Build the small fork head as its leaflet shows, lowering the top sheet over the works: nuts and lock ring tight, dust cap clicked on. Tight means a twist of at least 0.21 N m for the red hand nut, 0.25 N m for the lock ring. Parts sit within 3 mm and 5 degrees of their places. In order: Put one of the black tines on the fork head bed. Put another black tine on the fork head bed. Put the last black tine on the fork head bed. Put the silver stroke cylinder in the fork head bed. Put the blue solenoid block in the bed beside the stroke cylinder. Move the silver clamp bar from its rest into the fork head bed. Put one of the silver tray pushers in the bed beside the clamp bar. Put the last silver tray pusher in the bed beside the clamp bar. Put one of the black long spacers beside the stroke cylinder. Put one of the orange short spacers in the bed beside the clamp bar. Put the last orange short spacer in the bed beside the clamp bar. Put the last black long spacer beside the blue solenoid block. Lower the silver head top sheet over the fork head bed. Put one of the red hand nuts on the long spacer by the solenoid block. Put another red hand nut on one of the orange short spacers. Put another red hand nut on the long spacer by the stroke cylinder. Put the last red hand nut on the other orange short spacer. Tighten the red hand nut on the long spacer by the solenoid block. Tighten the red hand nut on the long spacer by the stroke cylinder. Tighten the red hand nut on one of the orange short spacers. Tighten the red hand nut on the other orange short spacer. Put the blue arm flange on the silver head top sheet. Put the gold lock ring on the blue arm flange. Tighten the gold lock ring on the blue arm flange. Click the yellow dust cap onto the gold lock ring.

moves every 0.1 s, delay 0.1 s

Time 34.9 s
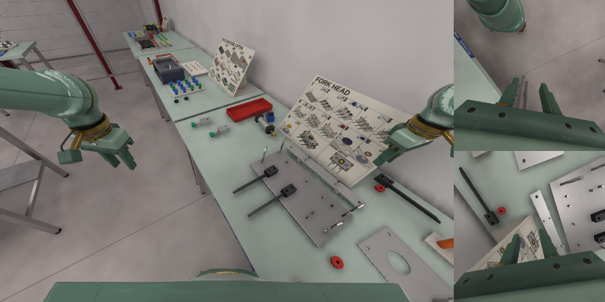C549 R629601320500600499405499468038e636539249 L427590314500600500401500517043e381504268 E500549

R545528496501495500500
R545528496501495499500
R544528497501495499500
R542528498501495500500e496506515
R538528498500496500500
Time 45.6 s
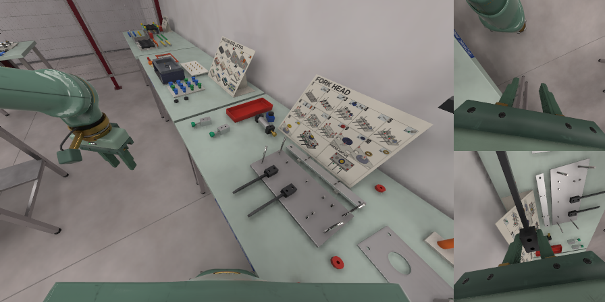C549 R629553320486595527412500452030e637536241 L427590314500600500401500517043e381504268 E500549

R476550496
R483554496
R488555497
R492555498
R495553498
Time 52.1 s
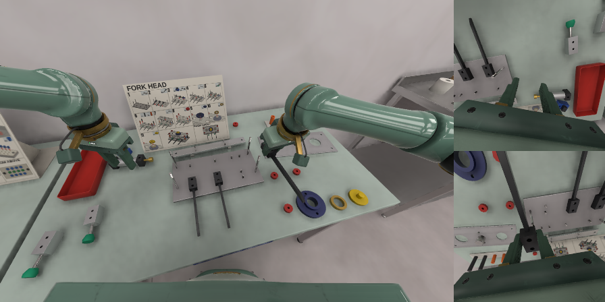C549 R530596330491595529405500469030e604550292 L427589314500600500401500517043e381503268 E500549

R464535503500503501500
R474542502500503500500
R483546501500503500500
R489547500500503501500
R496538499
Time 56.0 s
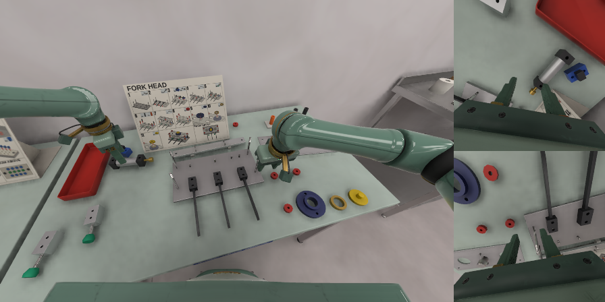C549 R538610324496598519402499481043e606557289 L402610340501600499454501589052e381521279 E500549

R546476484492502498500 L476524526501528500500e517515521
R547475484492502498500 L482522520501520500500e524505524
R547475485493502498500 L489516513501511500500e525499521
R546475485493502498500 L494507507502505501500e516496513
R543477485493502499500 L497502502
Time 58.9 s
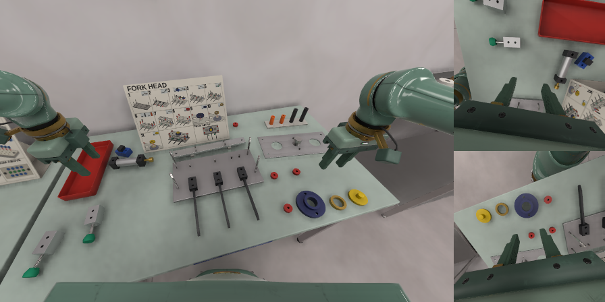C549 R575590312500600499401499487043e629541265 L403588310500600502489498599052e373502249 E500549

L506488475
L503494486
hold
hold
hold
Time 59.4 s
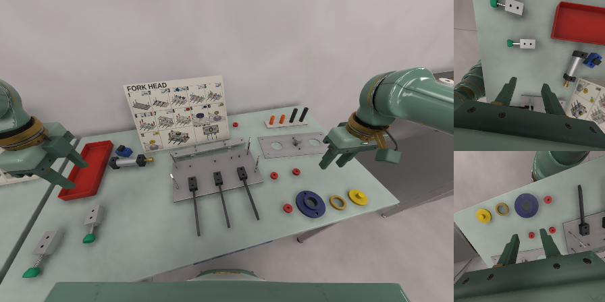C549 R575590312500600499401500487043e629541265 L405584301500600500489499599052e372501243 E500549

hold
hold
hold
L498499500500499500500
L494499500501497499500
L489498500502496499500
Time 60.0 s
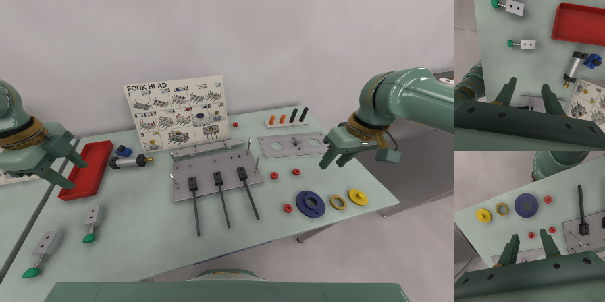C549 R575590312500600499401500487043e629541264 L404583301500600500487500599052e372501242 E500549

L485498501502495499500
L482499501502493498500e492512486
L480500500502492497500e490518484
L479501500502492497500e489521482
L480504500502492496500e489524484
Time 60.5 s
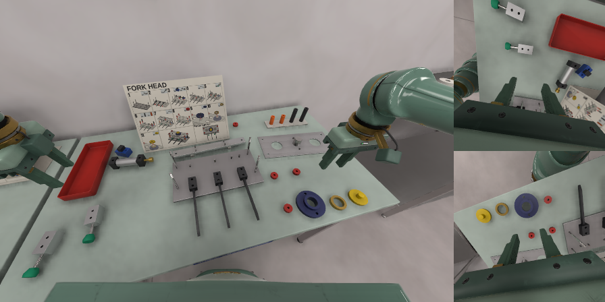C549 R575590312500600499401499487043e629541264 L394583302505600505475497597052e367508234 E500549

L482507500502492495500e489528485
L484510501501493495500e490530489
L487513503500494495500e491533494
L492515506500496494500e492536498
L498517509500498494500e494536505
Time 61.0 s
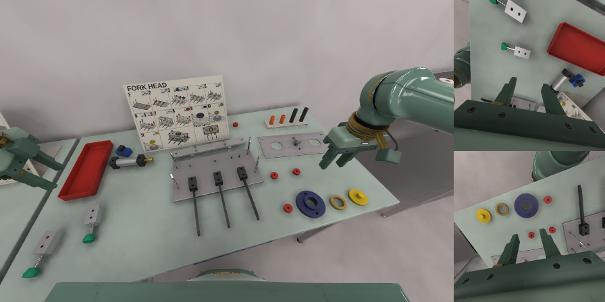C549 R575590312500600499401499487043e629541265 L387588303514599508464498593052e363521230 E500549

L502517512499500495500e496534513
L506516515498502497500e498530519
L510513518499504498500
L512510520499505499500e502524526
L512507522499506501500e504520530
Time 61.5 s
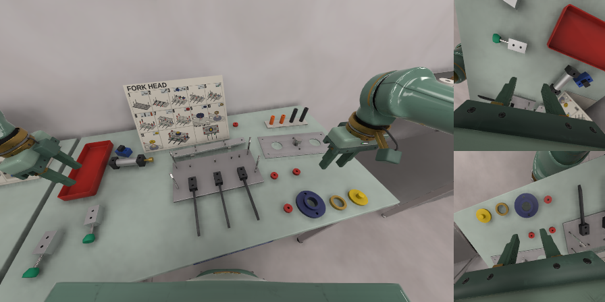C549 R575590312500600500401500487043e629541265 L391597312522598504468503595052e361541239 E500549

L512503523499507503500e506510533
L512499524499508504500e507502533
L510495523500508506500e508497531
L507493521500507507500e508495527
L504490519500506507500e508493524
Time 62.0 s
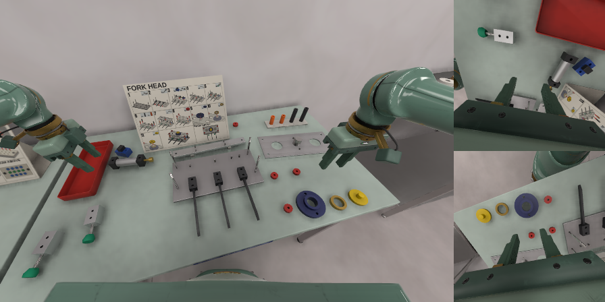C549 R575590312500600499401500487043e629541264 L396596324513599500481503598052e365542256 E500549

L502489517500505507500e508492521
L501489514501504507500e507490517
L501490512501503507500e506490513
L500491509501503505500e505492511
L499493506500502504500e503494506
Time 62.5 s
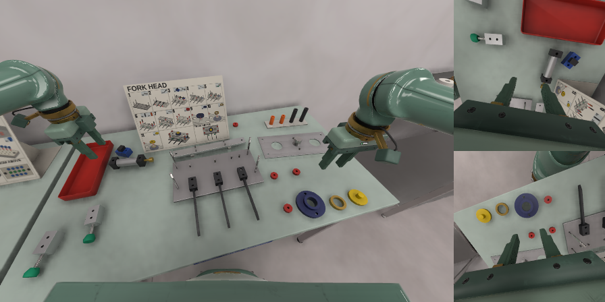C549 R575590312500600500401500487043e629541265 L397591332502600500488500599052e369538265 E500549

L499496503
hold
hold
L500502501
L498512508
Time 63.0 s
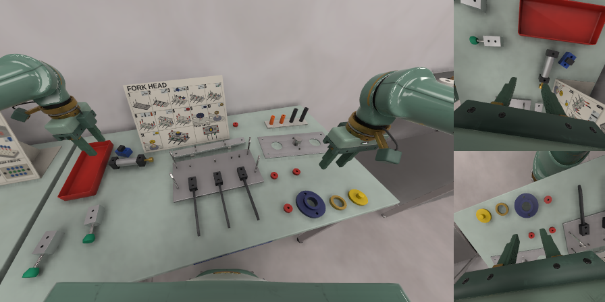C549 R575590312500600500401500487043e629541265 L397590333500600500489500599052e370537266 E500549

L496525516
L494537523
L493543528
L493546529
L494545527
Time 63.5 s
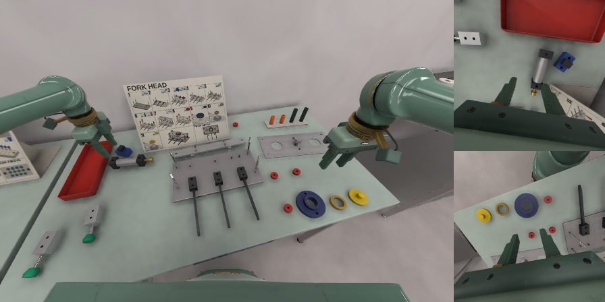C549 R575590312500600500401500487043e629541264 L394609345500600499489501599052e377545276 E500549

L496537519
L497527511
L498514505502499501500
hold
hold
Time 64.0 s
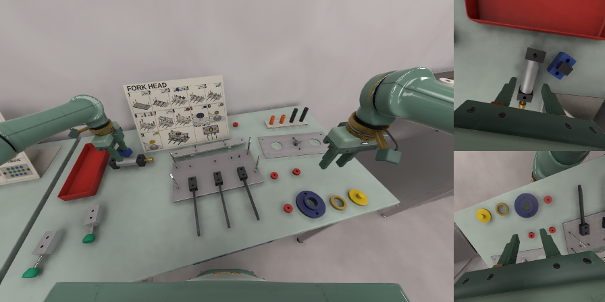C549 R575590312500600500401500487043e629541264 L392621352500600500488500599052e382551281 E500549

hold
L500500500
L500501500
L500508500500500499500
L501515500499500499500
L501521500
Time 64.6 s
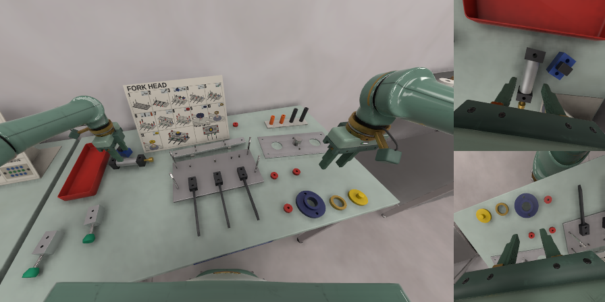C549 R575590312500600500401500487043e629541265 L392624352500600500488500599052e383553282 E500549

L501522500
L500520499e505506504
L500517499
L500513499
L500510499
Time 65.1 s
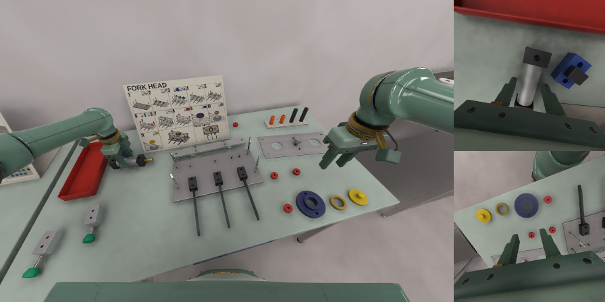C549 R575590312500600500401500487043e629541265 L393634352500600500488501599052e385557284 E500549

L500505500
hold
hold
L500499500500500500460
L500499500500500500460
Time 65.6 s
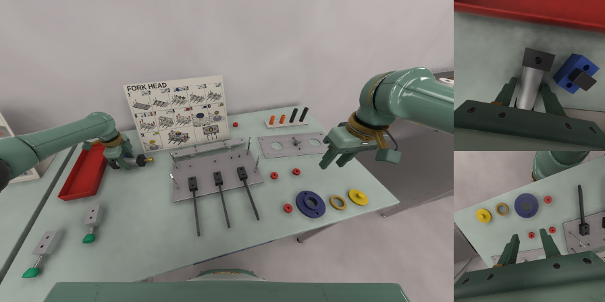C549 R575590312500600500401500487043e629541264 L393636352500600500488500599047e386558284 E500549

L500499500500500500467
hold
L500497499
L500487500
L500476500
L500472500
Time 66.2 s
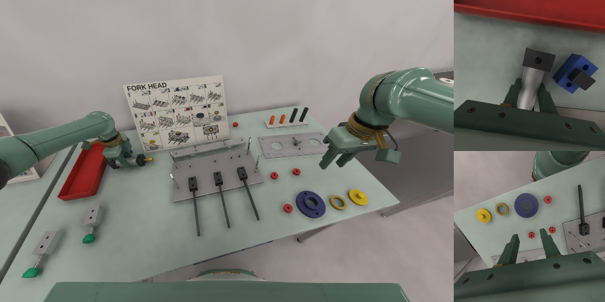C549 R575590312500600499401500487043e630541264 L393633352500600500488500599033e385555283 E500549

L500474499
L500483500
hold
hold
hold
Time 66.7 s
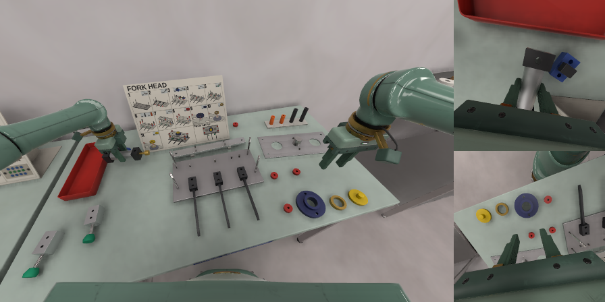C549 R575590312500600499401500487043e629541264 L393625352500600500488501599033e383552282 E500549

L501484499
L502467500
L506453500500499500500
L511447499500498500500
L518445500500498500500
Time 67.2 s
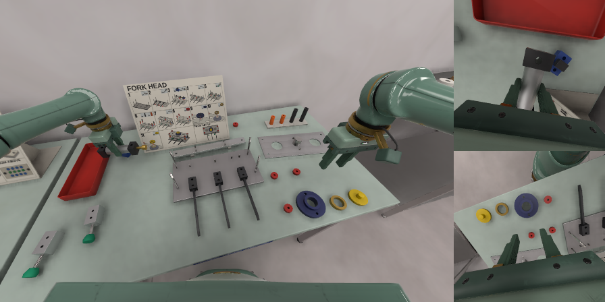C549 R575590312500600499401500487043e630541264 L394611352500600500487500599033e381545281 E500549

L526449500e503475505
L537457499500499500500e506477507
L546466498500498500500e510481511
L552478498
L556488499499499500500
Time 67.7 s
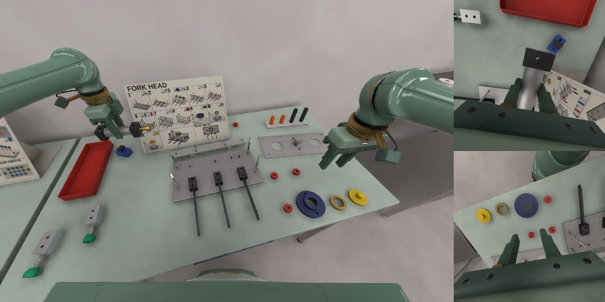C549 R575590312500600499401500487043e629541265 L412589351500600500484500599033e384535285 E500549

L557495498499499500500
L558498498500499500500
L558499497500499499500
L557499497500499499500
L557503498500498500500
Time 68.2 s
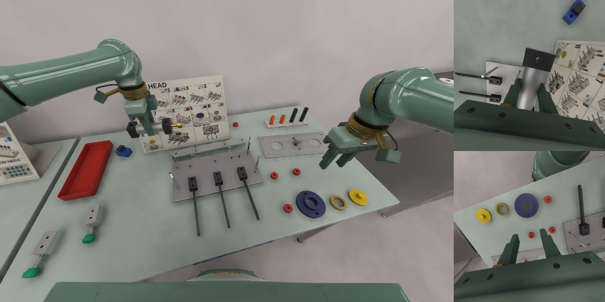C549 R575590312500600499401500487043e629541264 L442587350500600499482501598033e398533295 E500549

L555510498
L549521498501499500500
L543532497501499499500
L533541498500499499500
L524548498500499499500
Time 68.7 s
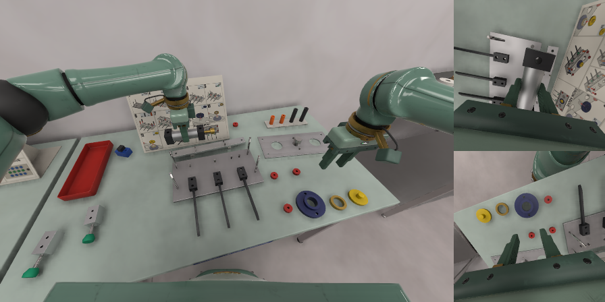C549 R575590312500600499401500487043e629541264 L468598349499600499479501598033e414539304 E500549

L516552498501498500500e516528504
L509551499e513527501
L504541499e508523499
L500529499
L499515499
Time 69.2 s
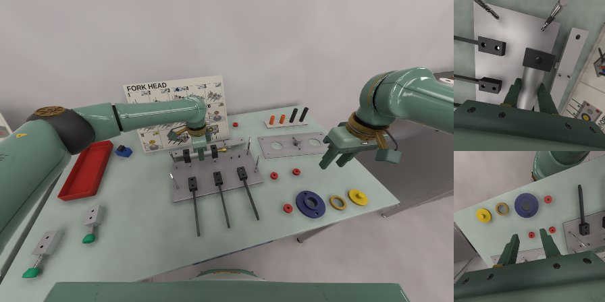C549 R575590312500600499401500487043e629541264 L475623348499600499477501597033e421552304 E500549

hold
hold
L499499500
hold
hold
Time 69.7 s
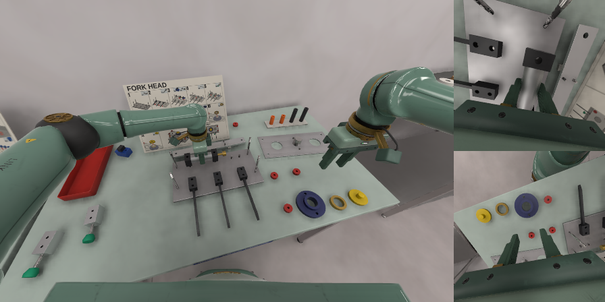C549 R575590312500600499401500487043e629541264 L475626348499600499477500597033e421553304 E500549

L500501499500499499500
L500504499
L500507499
L500507500
L500507500
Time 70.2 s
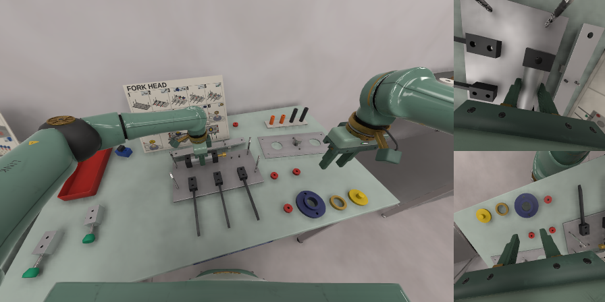C549 R575590312500600499401500487043e629541264 L475629348500600499476501597033e421555304 E500549

L500507499
L500508499
L500507499
L500504500
hold
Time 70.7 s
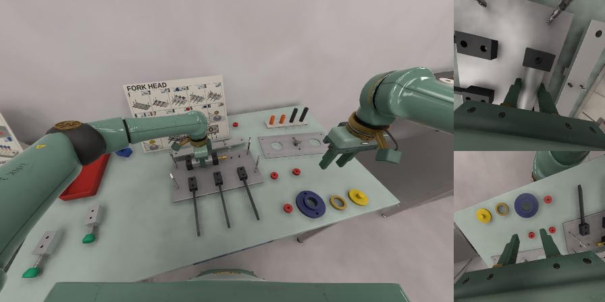C549 R575590312500600500401500487043e629541265 L475633349500600499477501597033e422557304 E500549

hold
hold
L500502499501500500514
L500502499501500500513
hold
hold
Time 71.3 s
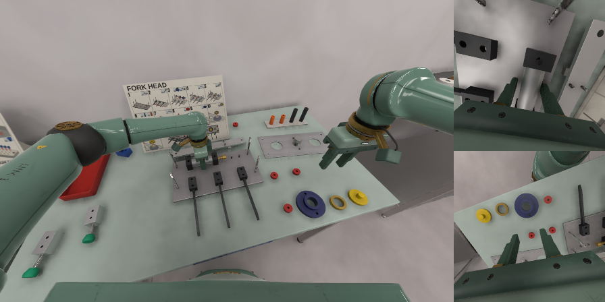C549 R575590312500600499401500487043e629541264 L475633348500600499477501597046e422558303 E500549

L500492500
L500479500
L500465501
L499455500
L500449500
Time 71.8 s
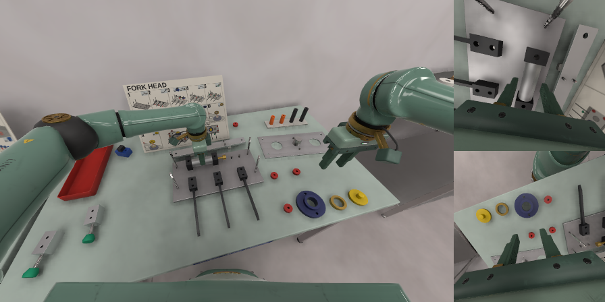C549 R575590312500600499401500487043e629541264 L475620348500600500477500597046e419550304 E500549

L500449500
L500455500
L500466500
L500479500
L500490500
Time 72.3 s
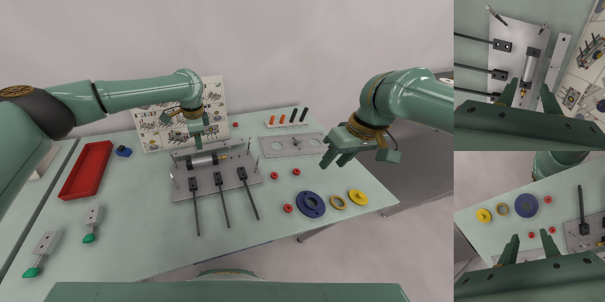C549 R575590312500600499401500487043e629541265 L475600349500600500477500597046e417539305 E500549

hold
hold
hold
B500500495
B501500482
B501499464
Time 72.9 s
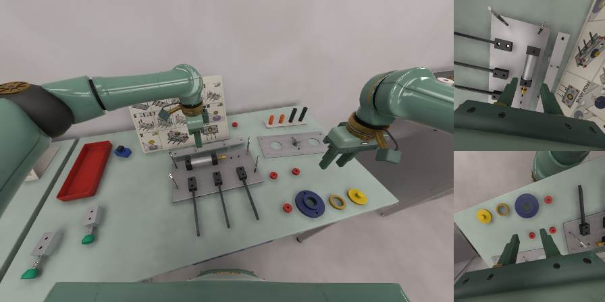C549 R575590312500600499401500487043e630541265 L475600349500600500477500597046e418538305 E500549

B502498449
B502498440
B502498438
B502498443
B502499455
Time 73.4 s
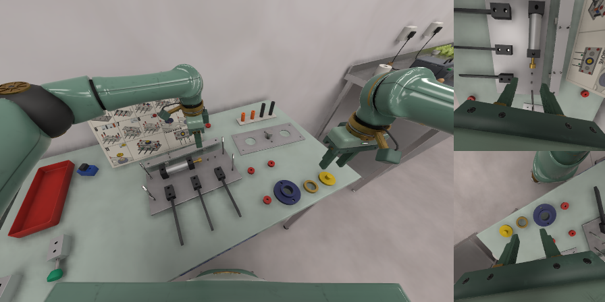C549 R575590312500600500401499487043e629541264 L475600349500600500477500597046e417538305 E500549

B501500473
hold
hold
hold
hold
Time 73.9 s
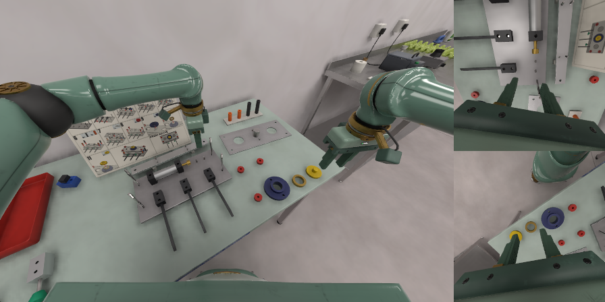C549 R575590312500600500401500487043e630541264 L475600349500600500477500597046e418538305 E500549

L487501497500501500508
L472503495
L458505493500501500500
L451506491500502500500
L448506490
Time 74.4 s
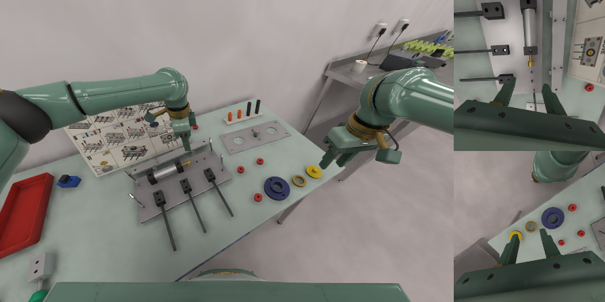C549 R575590312500600499401500487043e630541264 L459602346500600500479500598054e404540299 E500549

L448506490500502500500
L448506490499502500500
L448506490499502501500
L448506490500502501500
L448506491500502500500
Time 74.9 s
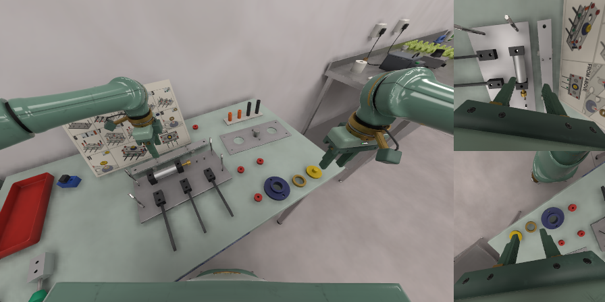C549 R575590312500600499401499487043e629541264 L431605341500600500483500598054e385542286 E500549

L448506490499502500500
L448506490499502500500
L448506490500502500500
L449506491500502501500
L448507490500502501500
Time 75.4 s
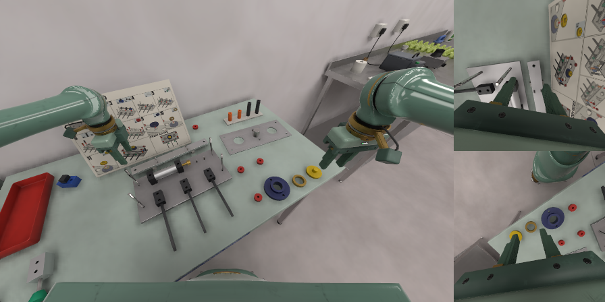C549 R575590312500600500401500487043e629541265 L404608337500600500487500599054e373544272 E500549

L448506490500502500500
L448506490500502500500
L449506491500502500500
L448506491500502501500
L448506490500502501500
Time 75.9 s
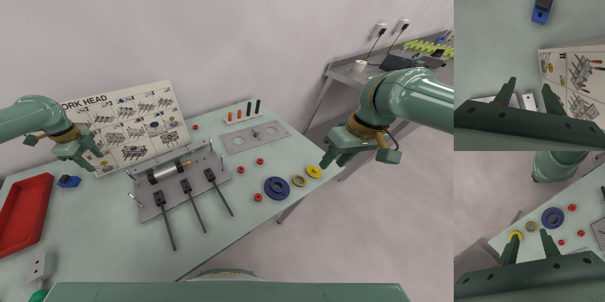C549 R575590312500600500401500487043e629541264 L376612332500600500491500600054e368545261 E500549

L449506490500502500500e496498491
L449506491500502500500
L450507491
L453509491500502501500
L465510493
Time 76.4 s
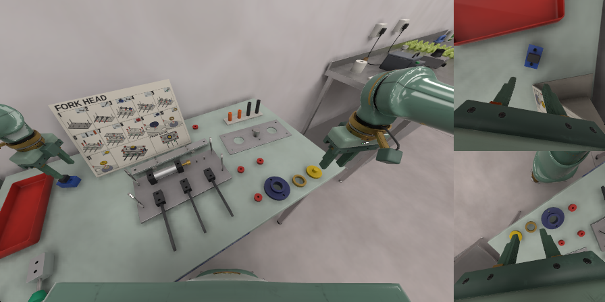C549 R575589311500600500401500487043e630541264 L349616328501600500494501600054e367546260 E500549

L478510496
L490507498
hold
hold
L500499500
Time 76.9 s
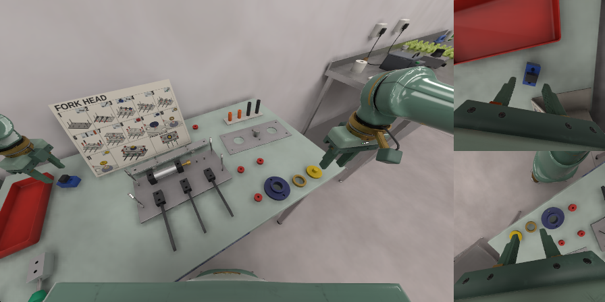C549 R575589311500600500401500487043e629541264 L343619327500600500495500600054e368548261 E500549

L500501500
L499508502
L499516503
L499521503
L500523501
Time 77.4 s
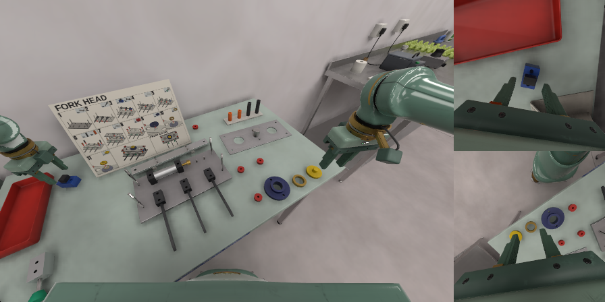C549 R575589311500600500401500487043e629541264 L342625328500600500495500600054e370550264 E500549

L500522500
L500519499
L501515500
L500510500
L500505500
